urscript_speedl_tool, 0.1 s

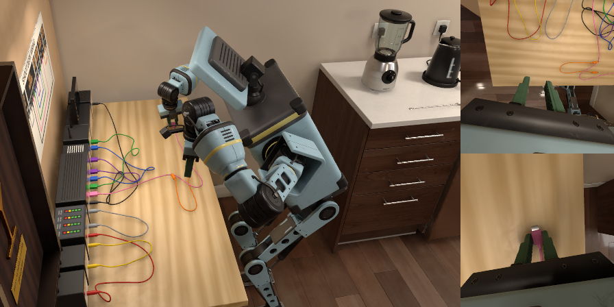R -213 1167 1803, 5 96 29, 94 -14 32, 20. L -86 863 1084, -14 99 0, 0 0 100, 31. Base. Camera 1184, 3 59 80, 100 -5 0

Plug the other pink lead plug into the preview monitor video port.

speedl(in_tool([-0.008, -0.003, 0.002, 0.45, 0.00, 0.12]), a=5) # right
rq_move(211) # right
speedl(in_tool([0.000, 0.000, 0.000, 0.00, 0.00, 0.00]), a=5) # left
rq_move(183) # left
set_base([0.000, 0.000, 0.00])
